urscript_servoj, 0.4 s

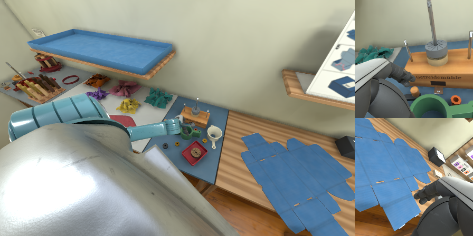R joints -13 42 9 116 36 -63 12, 384 -398 155, 0 0 -100, 100 0 0, 96, tips 15 -12 123, 21 106 124, 4 106 125. L joints -5 38 -20 110 -8 -66 105, 416 341 95, 36 -22 -91, -52 -85 -1, 96, tips 15 9 124, 24 -103 125, 6 -103 125. Torso joints 446. Base. Head 47 50. Camera 82 56 699, 44 47 -77, 73 -68 0
servoj([-0.2278, 0.7354, 0.1519, 2.0164, 0.6295, -1.0971, 0.2123]) # right
rq_move(0) # right
set_thumb([0.015, -0.012, 0.123]) # right
set_index([0.021, 0.106, 0.124]) # right
set_middle([0.004, 0.106, 0.125]) # right
servoj([-0.0950, 0.6662, -0.3558, 1.9282, -0.1420, -1.1533, 1.8305]) # left
rq_move(0) # left
set_thumb([0.015, 0.009, 0.124]) # left
set_index([0.024, -0.103, 0.125]) # left
set_middle([0.006, -0.103, 0.125]) # left
set_torso([0.446])
set_base([0.000, 0.000, 0.0000])
set_head([0.8186, 0.8726])

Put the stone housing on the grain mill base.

servoj([-0.1074, 0.6383, -0.3674, 1.8931, -0.1787, -1.1329, 1.8583]) # left
rq_move(1) # left
set_index([0.023, -0.102, 0.125]) # left
set_base([0.000, 0.000, 0.0002])
set_head([0.8163, 0.8723])
